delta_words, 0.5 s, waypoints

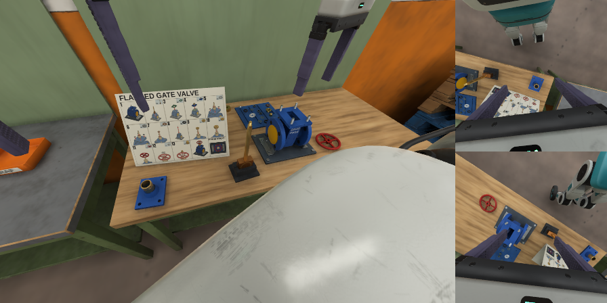R 233 184 410, 0 100 0, -79 0 -62, 128. L -184 120 162, 0 100 0, -79 0 -61, 128. Base. Head -38 49. Camera 1333, 0 75 66, 100 0 0

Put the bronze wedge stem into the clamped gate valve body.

R left 36 down 8 near 8 ccw 16 close 30 L right 0
